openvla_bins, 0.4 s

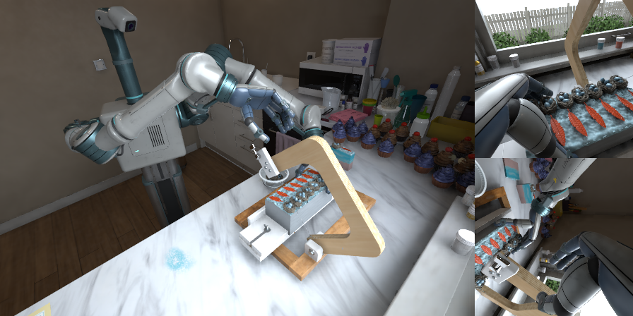R 88 -61 533, 52 85 -12, 77 -40 49, 48, tips 15 16 122, 21 79 123, 4 79 123, -13 80 120, -28 81 107. L 226 75 673, -30 95 11, -62 -28 74, 91, tips 14 9 122, 21 -102 119, 4 -93 123, -13 -110 117, -29 -103 97. Camera 1453, -9 -84 -53

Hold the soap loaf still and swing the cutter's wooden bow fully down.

135 134 122 131 126 130 132 128 128 128 128 128 128 128 128 128 128 128 128 128 128 128 128 128 128 128 128 128 208 128 128 128 128 128 128 128 128 128 128 128 128 128 128 128
